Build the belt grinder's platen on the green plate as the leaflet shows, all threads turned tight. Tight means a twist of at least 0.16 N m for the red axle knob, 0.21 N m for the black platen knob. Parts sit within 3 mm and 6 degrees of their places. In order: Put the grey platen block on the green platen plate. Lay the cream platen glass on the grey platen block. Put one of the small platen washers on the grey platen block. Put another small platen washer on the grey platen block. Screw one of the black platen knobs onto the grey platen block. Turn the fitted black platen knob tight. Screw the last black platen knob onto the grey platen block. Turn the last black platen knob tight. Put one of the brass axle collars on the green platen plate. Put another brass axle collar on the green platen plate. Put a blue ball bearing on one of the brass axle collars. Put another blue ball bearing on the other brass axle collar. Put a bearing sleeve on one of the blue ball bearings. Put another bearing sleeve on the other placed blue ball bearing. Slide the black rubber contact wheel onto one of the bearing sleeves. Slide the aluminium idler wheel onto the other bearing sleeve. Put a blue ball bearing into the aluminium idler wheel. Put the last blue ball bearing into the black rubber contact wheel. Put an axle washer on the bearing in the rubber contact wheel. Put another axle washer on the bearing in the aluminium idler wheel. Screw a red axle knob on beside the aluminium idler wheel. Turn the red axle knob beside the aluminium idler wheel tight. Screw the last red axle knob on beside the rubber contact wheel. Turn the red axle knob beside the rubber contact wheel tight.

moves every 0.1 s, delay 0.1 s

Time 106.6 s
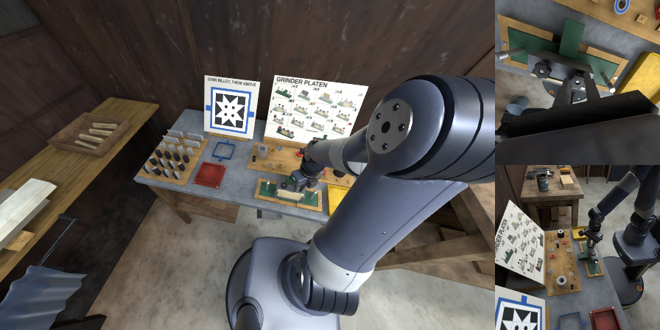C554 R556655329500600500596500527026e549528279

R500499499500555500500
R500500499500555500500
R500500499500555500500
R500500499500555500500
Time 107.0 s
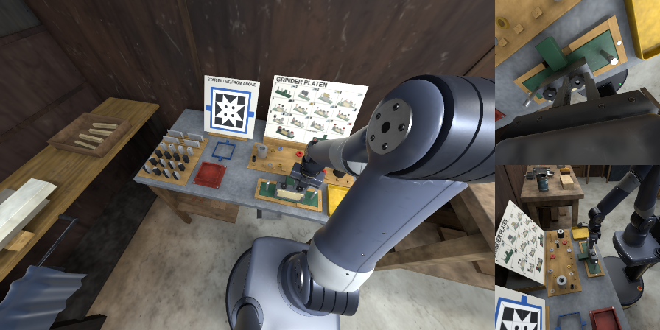C554 R556655329500600500578500438026e549528279

R500500499500554500500
R500500499500555500500
R500500499500554500500
R500499499500554500500
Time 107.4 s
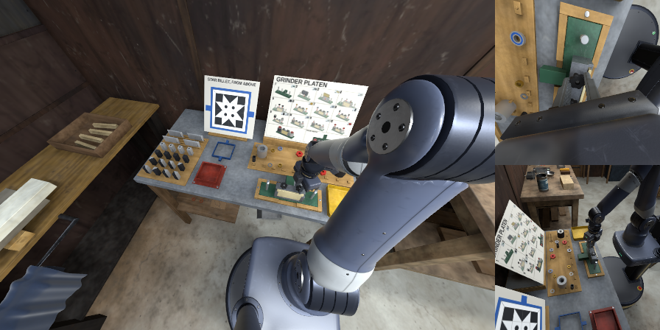C554 R556655329500600500517500401026e549528279

R500499499500555500500
R500499499500556500500
R500499500500554500500
R500499500500554500500
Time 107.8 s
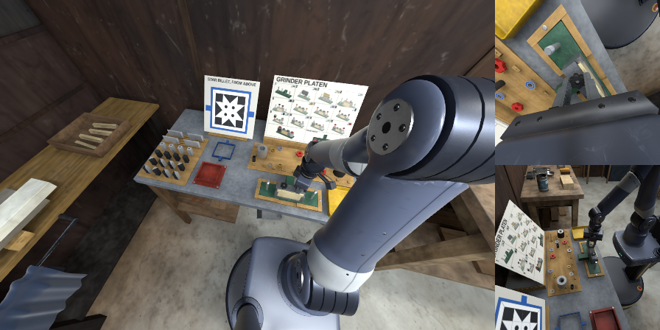C554 R556655329500600501438501422026e549528279

R500499500500552500500
R500499500500542500500
R500499500500529500500
R500499500500515501500
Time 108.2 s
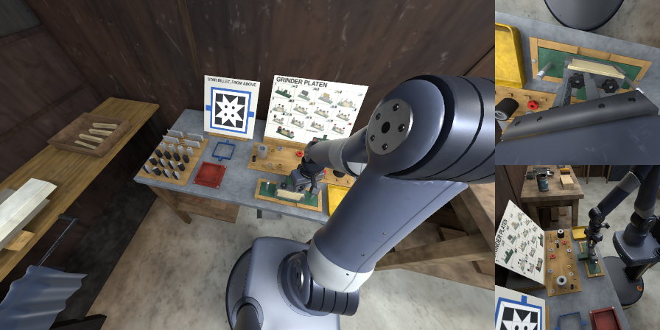C554 R556655329501600501401501484026e549528279

hold
hold
R500499500500500500500
R500499500500500500510
R500499500500500501509
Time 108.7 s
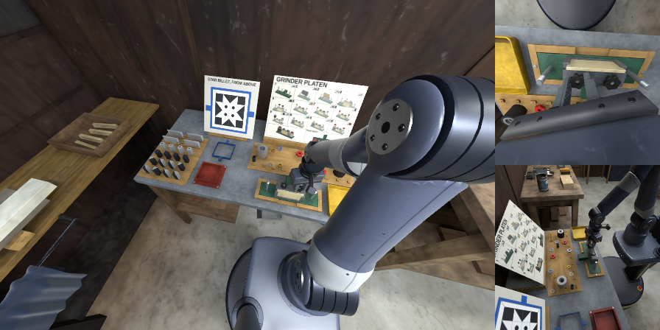C554 R556655329501600501401501488030e549528279

hold
R501500499500500500500
hold
R500500499500486500500
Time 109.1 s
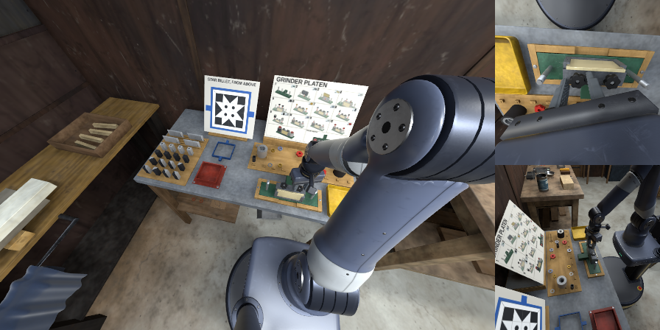C554 R556655329500600501401500488035e549528279

R500500499500463500500
R500500500500449500500
R500500500500446500500
R501499499500446500500
